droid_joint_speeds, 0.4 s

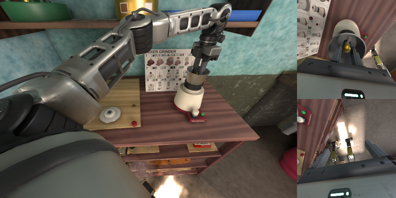R joints 119 41 -94 109 -64 97 -111, 377 -145 257, 0 0 -100, 0 -100 0, 110. L joints 106 18 -99 48 -76 97 -2, 586 172 216, 0 0 -100, -53 -85 0, 28. Torso joints 374. Head 42 42. Camera 103 56 434, 56 50 -66, 66 -75 0

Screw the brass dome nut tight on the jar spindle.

[0.00, 0.00, 0.00, 0.00, 0.00, 0.00, 0.00, 0.00, -0.02, 0.00, 0.01, 0.01, -0.01, -0.01, -0.18, 0.82, 0.000, 0.00, 0.00]
